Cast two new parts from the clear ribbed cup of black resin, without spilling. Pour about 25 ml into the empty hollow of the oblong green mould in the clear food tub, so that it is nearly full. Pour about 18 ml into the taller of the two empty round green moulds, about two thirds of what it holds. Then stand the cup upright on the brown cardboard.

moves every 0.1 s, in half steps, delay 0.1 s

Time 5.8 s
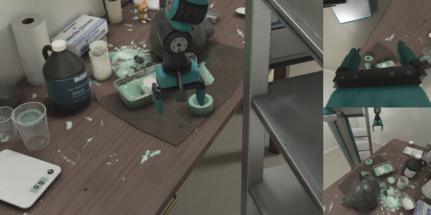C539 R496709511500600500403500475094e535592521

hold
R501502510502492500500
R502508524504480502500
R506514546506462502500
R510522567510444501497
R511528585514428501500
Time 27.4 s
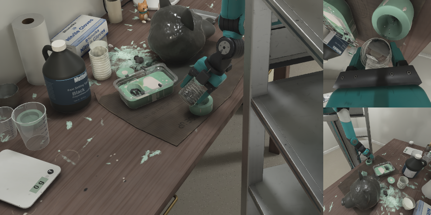C539 R505755584439579499567551446061e540640592

R500500500498500502500
R500500500498500504500
hold
R500500500498500502500
R500498500498500502500
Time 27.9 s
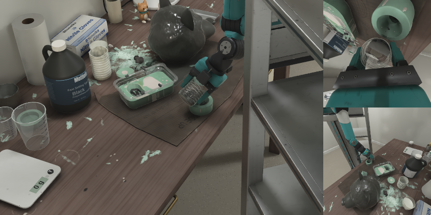C539 R505756584437578498566552446061e541641593

R502500502498500502500
R502500500498500502500
R500500500498500502500
R500500500498500502500
R500500500498500504500
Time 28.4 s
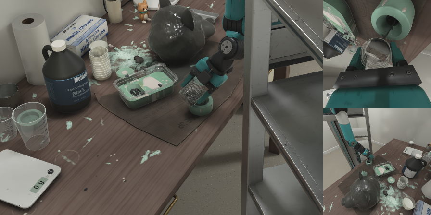C539 R505756584436576497565552445061e542642595

hold
R500500500498500502500
R500500500498500502500
R502500500498500502500
R500500500498500502500
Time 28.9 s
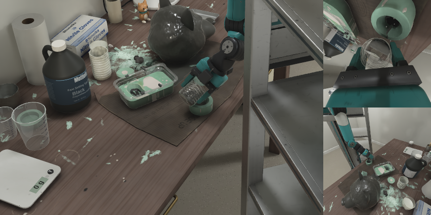C539 R505756584434575496564553444061e544644596

R500500500498500502497
R500500500498500502500
R502500500498500502500
R500500500498500504500
hold
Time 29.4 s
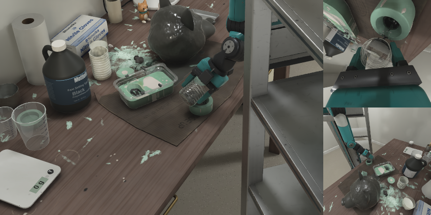C539 R505756584432573495563553443061e545645597

R500498502498500502500
R500498502498500502500
R502500500498500502500
R500500498498500502500
R500500500498500502500
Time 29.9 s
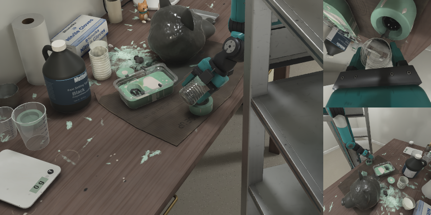C539 R505756585430571493561554442061e546646598

R500500500498500502500
R502500500498500502500
hold
hold
hold
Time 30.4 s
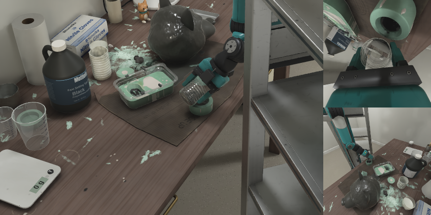C539 R505756585429570493560554442061e547647599

hold
hold
hold
R498500500504500496500
R498500498507500491500
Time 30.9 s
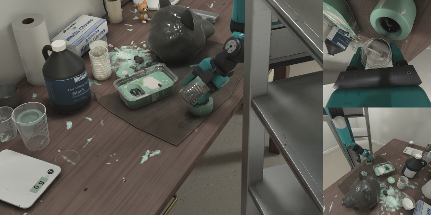C539 R505756585430571493560554442061e547647599

R498498496511500485500
R498498498512500481500
R498496500512500481500
R498496500513500483500
R500496498509500487500
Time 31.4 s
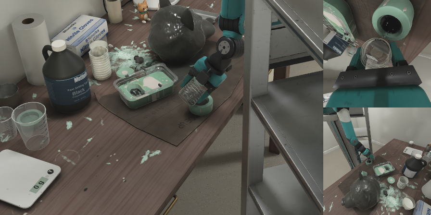C539 R505755584441580500568551447061e540640592

R500496498505500494497
R500498500502500496500
hold
hold
hold
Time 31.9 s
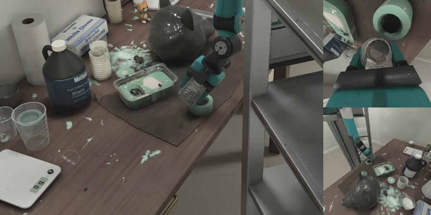C539 R504755584445583503571549449061e537636588

hold
hold
hold
hold
hold
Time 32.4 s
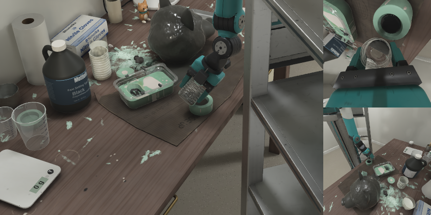C539 R504755584445583503571549449061e537636588

R498500500504500498500
R494498498509498493500
R486496497517496489500
R482494497523496484500
R480494498526494480500
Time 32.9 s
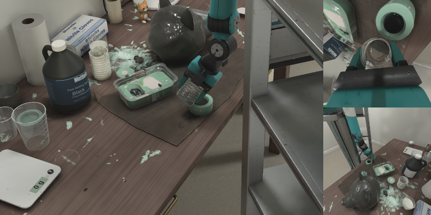C539 R502754584450586509575549455061e534634582

R478494500526494478500
R476494498528494476500
R478496498528494476500
R478498498526492474500
R480502500526492474500
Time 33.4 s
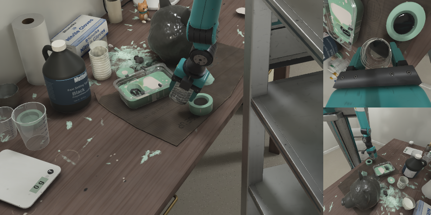C539 R497753584468590528587540471061e525631564

R478504498524494474500
R478506496524494472500
R478508498522494472500
R480512498522494472500
R478512498522494470500
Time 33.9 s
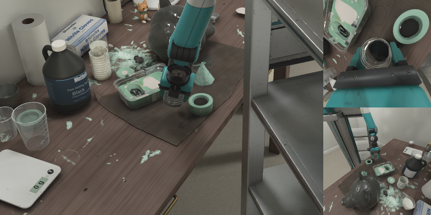C539 R491755583488588546596522483061e522638550

R480514496520494470500
R482526495516494475500
R486536497512496479500
R492538499507498487500
R498534498
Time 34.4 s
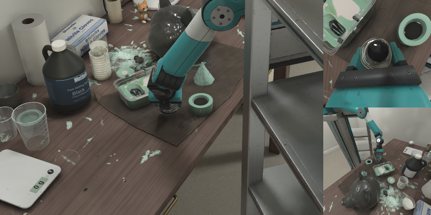C539 R486762583506581558599500489061e525658541

R500526500
R498518502
R498508500
R500502500
hold
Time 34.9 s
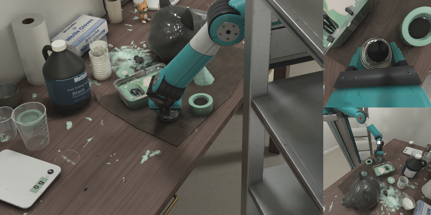C539 R486767583507581558599500489061e528669540

hold
R500500500500500500524
hold
hold
hold
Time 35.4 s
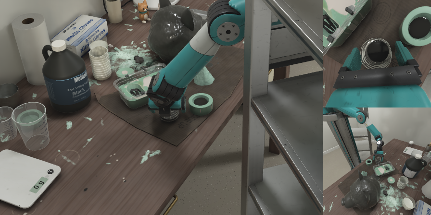C539 R486767583506581558599500489084e528669540

R500494498
R500482494
R499464488
R499446484
R497432482500500500505
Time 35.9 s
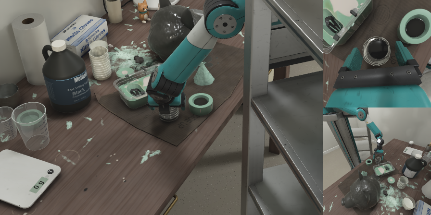C539 R486761581506581558599500490085e526663539

R499420482
R499416484500500500506
R499420488
R499438490
R499454492
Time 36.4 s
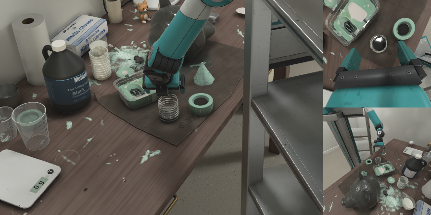C539 R485743577506581558599500490093e522640537

R500474496
R500490500
hold
hold
hold
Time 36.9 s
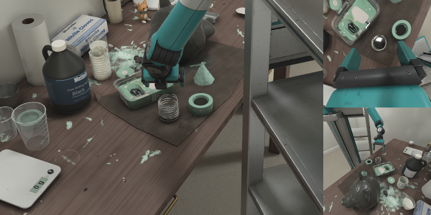C539 R485736576506581558599500490093e522633536

hold
hold
hold
hold
hold
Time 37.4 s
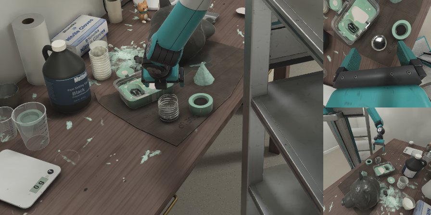C539 R485736576506581558599500490093e522633536

hold
hold
hold
hold
hold
